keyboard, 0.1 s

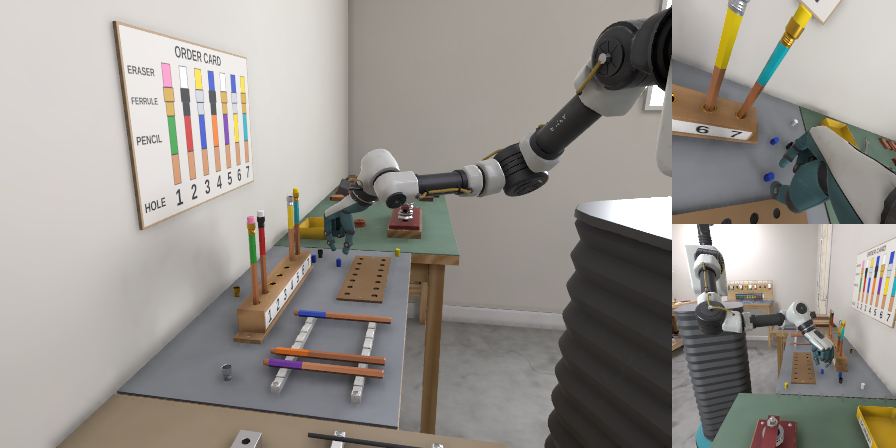R 5 325 995, 0 100 0, -76 0 65, 11, tips 15 29 124, 15 65 125, 6 44 74, -10 41 66, -22 39 59. Base. Camera 1254, 0 26 97, 100 1 0

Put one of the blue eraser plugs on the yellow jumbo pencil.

> a1 f4
